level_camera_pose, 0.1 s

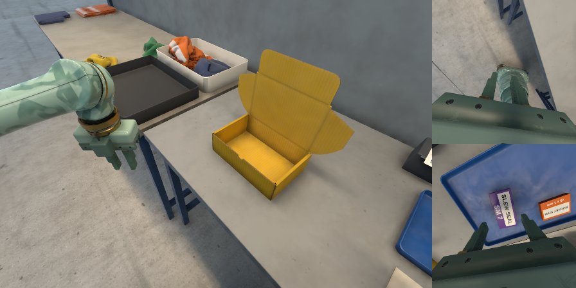R 570 428 128, 0 100 1, 53 1 -85, 72. L -221 377 298, 0 100 0, 100 0 0, 28. Base. Head 0 46. Camera 516, 0 72 70, 100 0 0
R643607282500600501553501415072 L445594325500600500600500500028 B500500500 E500500

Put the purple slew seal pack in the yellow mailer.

R643617282500600500553500415076
